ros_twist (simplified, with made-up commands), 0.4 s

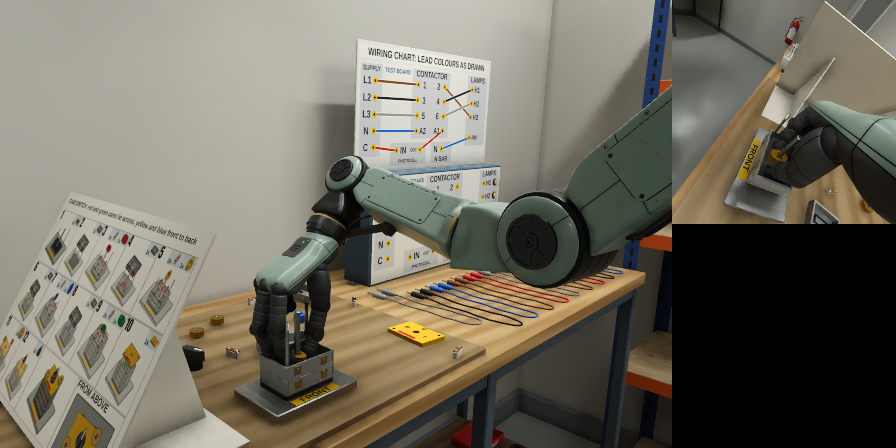R 613 283 79, -10 1 -99, -25 97 3, 20, tips 19 36 149, 31 76 150, 8 76 150, -13 51 67. Base. Camera -82 519 399, 90 -38 -19, -39 -92 2

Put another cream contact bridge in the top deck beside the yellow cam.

twist: {linear: {x: 0.000, y: -0.001, z: 0.116}, angular: {x: 0.00, y: 0.00, z: 0.00}}
gripper: {position: 0.022}
thumb: {thumb_x: 0.000, thumb_y: 0.000, thumb_z: 0.000}
index: {index_x: 0.000, index_y: 0.000, index_z: 0.000}
middle: {middle_x: 0.000, middle_y: 0.000, middle_z: 0.000}
ring: {ring_x: 0.000, ring_y: -0.004, ring_z: 0.014}
cmd_vel: {linear: {x: 0.000, y: 0.000}, angular: {z: 0.000}}
